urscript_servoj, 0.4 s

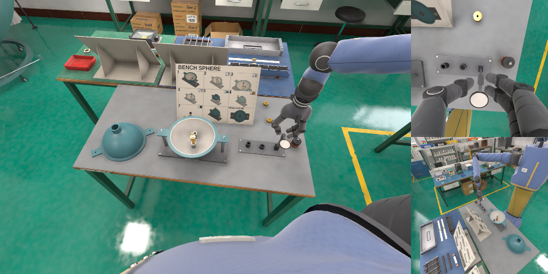R joints 100 72 -123 120 -67 -9 -115, 552 -484 155, 0 1 -100, -34 -94 -1, 21, tips 0 -23 177, 15 21 178, -15 22 178. Torso joints 865. Head -13 55. Camera 125 -26 870, 55 -13 -82, -23 -97 0
servoj([1.7386, 1.2599, -2.1520, 2.0885, -1.1711, -0.1581, -2.0149])
rq_move(219)
set_thumb([0.000, -0.023, 0.177])
set_index([0.015, 0.021, 0.178])
set_middle([-0.015, 0.022, 0.178])
set_torso([0.865])
set_head([-0.2329, 0.9615])

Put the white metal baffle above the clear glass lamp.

servoj([1.7064, 1.2533, -2.1557, 2.0757, -1.1364, -0.1827, -2.0258])
rq_move(235)
set_thumb([0.000, -0.018, 0.177])
set_index([0.015, 0.017, 0.178])
set_middle([-0.015, 0.016, 0.178])
